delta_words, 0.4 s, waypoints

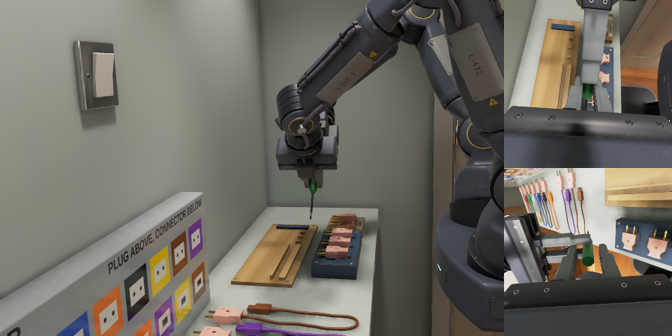R 121 211 1077, -17 70 -69, 17 71 68, 32. L 115 226 1054, 18 71 68, 97 0 -25, 14. Base. Camera 417, -1 18 98, 100 5 0

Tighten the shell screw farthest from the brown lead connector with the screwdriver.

R up 1 away 1 tipaway 0 close 32 L right 0 close 14 B500500500
